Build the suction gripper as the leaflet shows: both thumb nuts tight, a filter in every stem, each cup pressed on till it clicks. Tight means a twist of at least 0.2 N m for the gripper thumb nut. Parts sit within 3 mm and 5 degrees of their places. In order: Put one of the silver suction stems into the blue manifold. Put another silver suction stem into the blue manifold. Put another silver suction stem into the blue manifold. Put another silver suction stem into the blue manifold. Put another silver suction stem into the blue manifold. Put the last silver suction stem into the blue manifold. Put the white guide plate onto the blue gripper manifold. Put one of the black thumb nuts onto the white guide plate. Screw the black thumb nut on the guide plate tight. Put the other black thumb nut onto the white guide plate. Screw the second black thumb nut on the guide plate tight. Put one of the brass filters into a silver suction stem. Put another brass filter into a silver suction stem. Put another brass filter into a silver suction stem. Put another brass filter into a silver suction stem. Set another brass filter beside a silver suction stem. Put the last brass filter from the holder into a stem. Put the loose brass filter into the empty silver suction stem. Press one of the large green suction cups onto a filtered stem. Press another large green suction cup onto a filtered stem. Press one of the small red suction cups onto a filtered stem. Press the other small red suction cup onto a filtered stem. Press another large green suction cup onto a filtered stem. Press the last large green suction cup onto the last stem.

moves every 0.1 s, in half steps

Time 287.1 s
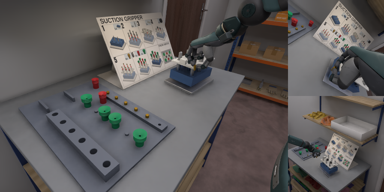C532 R551556396496600504439495579001t518534606i518556608m506544563e622465312

R567468600501528498500
R566474602501526498500
R564478603502524499500
R560482597502522499500
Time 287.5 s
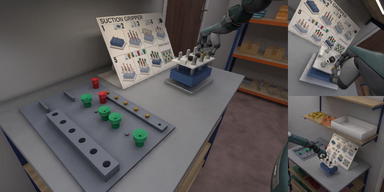C532 R563550415497600504454495589001t518534606i518556608m506544563e619465317

R556486588502520499500
R547492572500516500500
R537496558500512500500
R526498542502508499500
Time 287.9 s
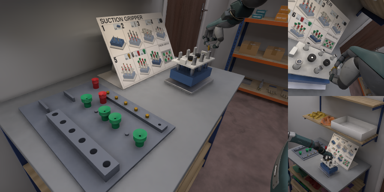C532 R572548430498600504465495594001t518534606i518556608m506544563e616466325

R521500530502504499500
R514500519
R510500512500502500500
hold
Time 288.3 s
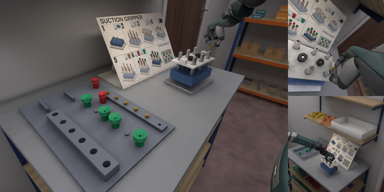C532 R574548435498600505467495594001t518534606i518556608m506544563e616466328

hold
hold
hold
R500506500
R500512500
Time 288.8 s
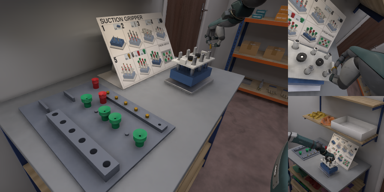C532 R575549435498600505468495594001t518534606i518556608m506544563e616466328

R500514500
R500510500
R500510500
R500512500
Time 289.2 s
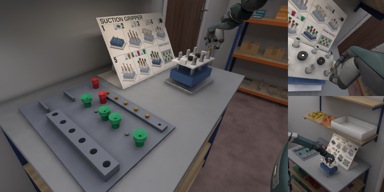C532 R575551435498600505468495594001t518534606i518556608m506544563e615466329

R500514500
R500512500
R500508500
hold
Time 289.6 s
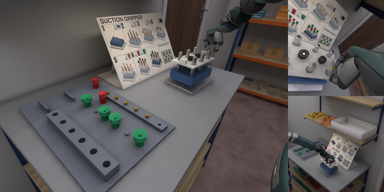C532 R574553435498600505467495594001t518534606i518556608m506544563e615466330

hold
Rt500502499i501497498
R500500500t500500501i500499500
Rt500498500i500502500
Rt500495501i499504500
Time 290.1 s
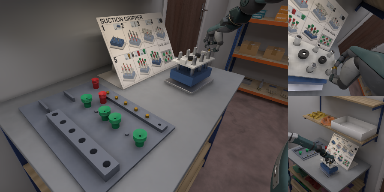C532 R574553435498600505467495594003t518533607i518557608m506544563e615466330

Rt499491500i498512499m500499503
Rt499491501m500500506
Rt499497499i499507500m500499507
Rt500501499m500500506
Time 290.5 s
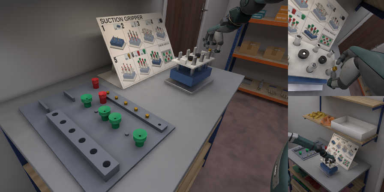C532 R574553435498600505467495594017t517524607i517568608m506544568e615466330

R500496500i500499500m500500505
R500492500i500499500m500500504
R500486500
R500478500
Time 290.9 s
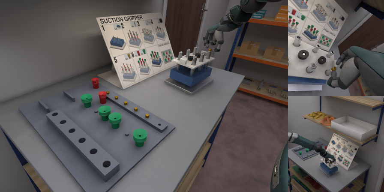C532 R574552435498600505467495594014t517526606i517567608m506543574e615466330

R493476491500498500500
R482482480500494500500
R465492464500490500500
R451500449500484500500
